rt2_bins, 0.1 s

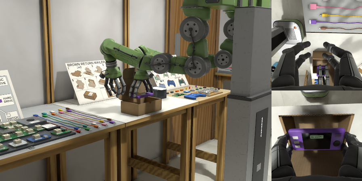R 558 13 105, 0 0 -100, 0 100 0, 126, tips 18 -78 143, 18 79 143, -18 79 143, -18 -78 143. L 516 269 155, 0 -21 -98, 100 0 0, 34, tips 18 25 146, 18 -25 147, -18 -25 147, -18 25 146. Base. Camera -755 1527 500, 66 -73 -18, -74 -67 0

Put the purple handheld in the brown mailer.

0 128 128 120 128 128 128 0 128 128 128 128 128 128 128 128 128 128 128 128 128 128 128 128 128 128 187 128 128 128 128 128 128 128 128 128 128 128 128 128 128 128
